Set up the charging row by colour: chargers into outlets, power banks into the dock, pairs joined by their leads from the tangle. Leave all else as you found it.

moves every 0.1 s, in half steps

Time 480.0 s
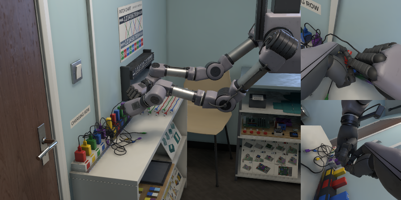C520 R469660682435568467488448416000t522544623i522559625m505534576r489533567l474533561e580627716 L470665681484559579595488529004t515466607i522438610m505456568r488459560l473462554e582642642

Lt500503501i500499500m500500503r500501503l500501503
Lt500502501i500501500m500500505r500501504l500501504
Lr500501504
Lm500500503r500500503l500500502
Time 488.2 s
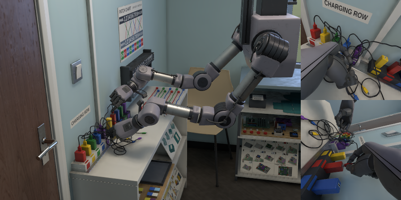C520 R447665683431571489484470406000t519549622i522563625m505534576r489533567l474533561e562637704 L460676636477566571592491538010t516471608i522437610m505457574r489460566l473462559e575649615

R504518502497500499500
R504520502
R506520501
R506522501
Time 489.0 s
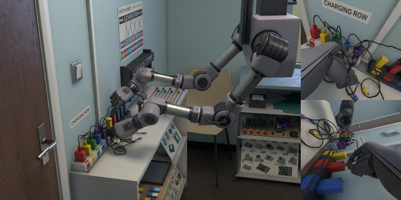C520 R447667683430570488484468407000t518554619i522567625m505535576r489533567l474533561e563637704 L459676636477566571592491538010t516471608i522437610m505457574r489460566l473462559e575649615

Rt515516490
Rt516517489
Rt511517489i498473489
Rt504518489
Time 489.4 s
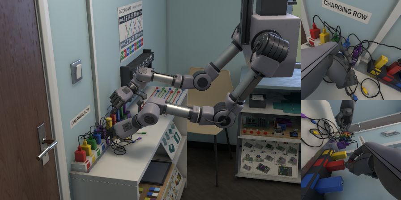C520 R447667683430570488485468406000t528553620i522567626m505534575r489533567l474533561e563637705 L459676636477566571592491538010t516471608i522437610m505457574r489460566l473462559e575649615

hold
R507520496
R505514497
R503510498500500500500
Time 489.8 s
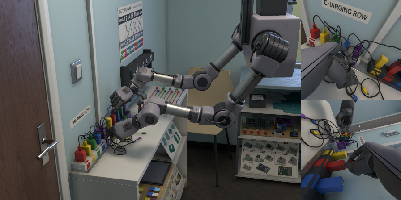C520 R447667683430571488485468406000t527553620i522567626m505534576r489533567l474533561e562637705 L459676636477566571592491538010t516471608i522437610m505457574r489460566l473462559e575649615

R502506499
R500502500
R499502498500500500500
R501502497
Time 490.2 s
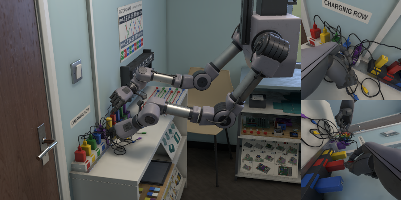C520 R447666683430570487485468406000t528553620i522567626m505534575r489533567l474533561e562637705 L460676636477566571592491538010t516471608i522437610m505457574r489460566l473462559e575649615

hold
hold
Li500499500
Lt512493502i501491504m500500506r500500501
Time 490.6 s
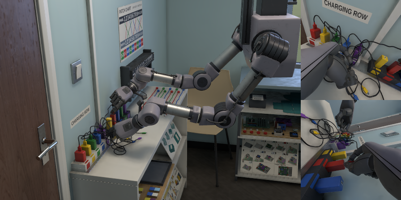C520 R447666683430570487485468406000t528553620i522567626m505534575r489533567l474533561e562637705 L460676636477566571592491538010t516471608i522436610m505457575r489460566l473462559e575649615

Lt533478500i503465509m500489531r500501516l500501506
Lt545460490i506441501m500446550r499474547l499493528
Lt535448475i507434482m500403527r494423546l492457543
Lt506446466m500405493r492403516l484421522
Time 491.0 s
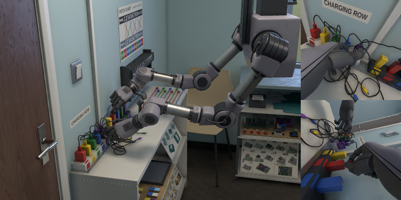C520 R447666683430570487485468406000t528553620i522567626m505534575r489533567l474533561e562637705 L460676636478566571592491537033t568424594i529370610m505382624r485410621l469439601e575649615

Lm500443475r493427486l484425495
Rt497519489 Lt489482488i501495496m500488491l492465487
Rt494519489 Lt495498500i499505504m500504503r499490491l498493494
Rt492520488 Lt497513509i496535520m500539518r502519512l501506504
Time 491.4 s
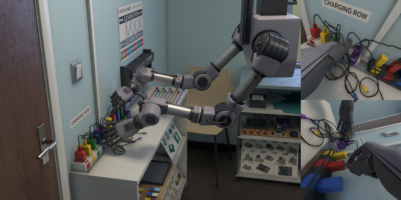C520 R447667683430570487485468406000t523553620i522567626m505534576r489533567l474533561e562637705 L460676636477566571592491538020t557399577i529370610m505358612r480360602l457384591e575649615

Rt494520488 Lt490528513i493566521m500585502r506566516l508536513
Rt498519488 Lt479540508i492577510m500591466r508594483l515571495
Rt505518489i498474490 Lt469543497i495551499m500557450r505573449l513567468
Lt477530494i498523496m500517464l507538457
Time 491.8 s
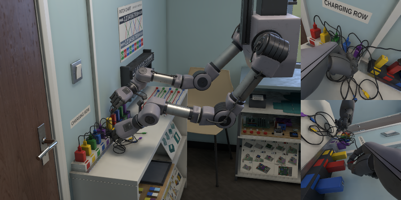C520 R447667683430570487485468406000t518554619i522567626m505535576r489533567l474533561e562637705 L460676636477566571592491538000t532444586i520453625m505455582r489459578l473459577e575649615

Lt486515496i499508497m500503485
Lt492507496i500501500m500500493l500501491
Lt491507495i500495503m500500495l500500497
Lt491507497i501492504
